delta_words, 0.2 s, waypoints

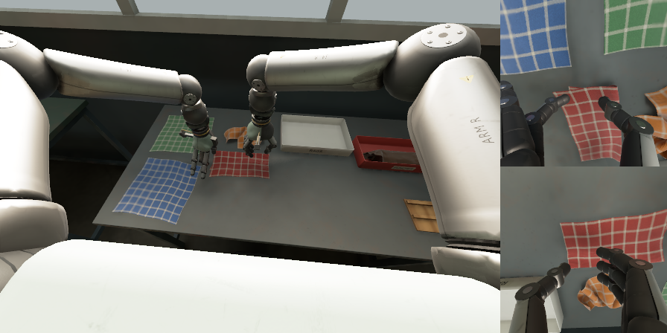R 36 513 419, 0 100 0, -100 0 9, 40, tips 0 -30 145, 23 28 146, 0 28 146, -23 28 146. L -169 567 427, 1 100 1, 34 -1 94, 44, tips 0 32 145, 23 -102 130, 0 -29 147, -23 -101 130. Base. Head 5 56. Camera 1443, 0 83 55, 100 0 0

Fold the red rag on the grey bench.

R right 2 down 1 away 1 tipaway 0 close 1t500500500i500500500m500500500r500501500 L right 5 down 4 away 1 tipaway 0 open 1t500500500i500499499m500500500r500498499 B500500500
